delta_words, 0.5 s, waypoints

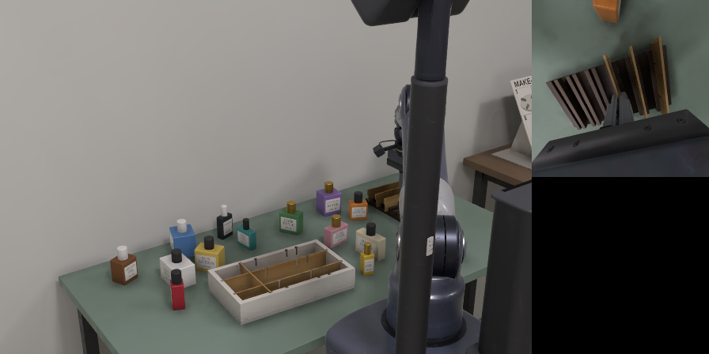R 367 851 1850, 0 100 0, -52 0 85, 2. Base. Camera 899, -1 39 92, 100 2 0

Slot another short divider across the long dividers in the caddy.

R left 9 up 35 near 10 cw 2 close 2 B500500500
